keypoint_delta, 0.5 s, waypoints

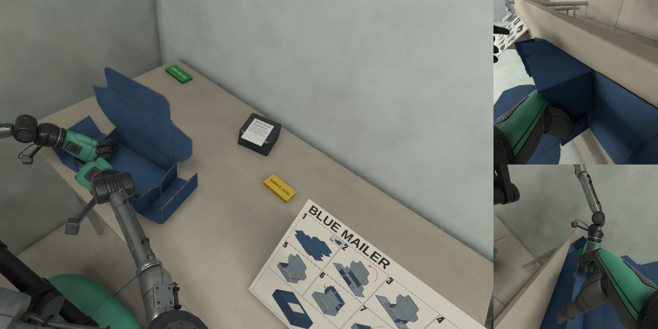R -288 665 431, 2 95 33, -85 -16 51, 96, tips 15 -12 123, 21 106 124, 4 106 125, -13 107 122, -28 105 102. L -360 746 640, 38 56 74, -78 -24 58, 0, tips 16 -39 124, 21 -53 126, 5 -49 123, -12 -45 120, -27 -49 110. Base. Camera 775, 10 76 64, 99 -13 0

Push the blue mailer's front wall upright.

R597474482445515519444472493t500501500i500500499m500501500r500500500l500499500 L497510498497495506504497501t502470485i498520491m500505498r501501500l500500500 B500500500
